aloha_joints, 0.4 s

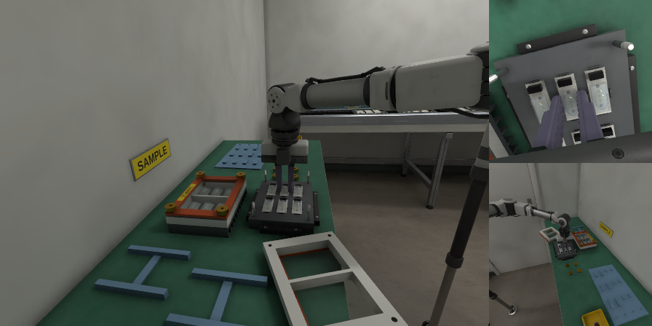R joints -45 86 98 96 -85 -83 53, 768 -27 41, 0 0 -100, -97 25 0, 17. Torso joints 681. Base. Camera 868 574 346, 0 -93 -36, -100 2 -6
[-0.792, 1.500, 1.702, 1.679, -1.484, -1.444, 0.928, 0.15, 0.681, 0.000, 0.000, 0.000]

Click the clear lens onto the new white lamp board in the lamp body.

[-0.791, 1.496, 1.703, 1.679, -1.475, -1.449, 0.926, 0.29, 0.683, 0.000, 0.000, 0.000]
